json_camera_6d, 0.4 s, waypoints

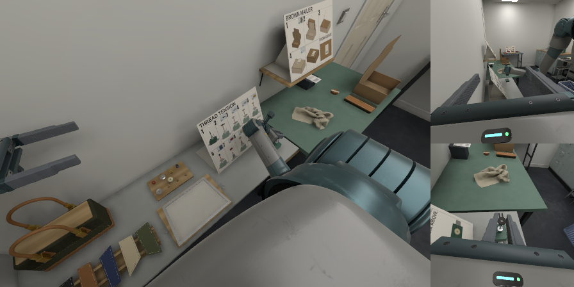R 348 -49 934, 72 6 69, 46 71 -54, 22. L -356 -3 429, 86 -36 36, 51 61 -61, 128. Camera 831, 0 -60 -80
{"right": {"position": [0.348, -0.049, 0.934], "rotation": [0.527, -0.701, -0.480, 0.456, 0.710, -0.537], "gripper": 0.022}, "left": {"position": [-0.356, -0.003, 0.429], "rotation": [0.004, -0.706, -0.708, 0.510, 0.611, -0.606], "gripper": 0.128}}

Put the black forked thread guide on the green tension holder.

{"right": {"position": [0.349, -0.045, 0.940], "rotation": [0.527, -0.702, -0.480, 0.456, 0.710, -0.536], "gripper": 0.000}, "left": {"position": [-0.356, -0.003, 0.428], "rotation": [0.004, -0.705, -0.709, 0.510, 0.611, -0.605], "gripper": 0.128}}
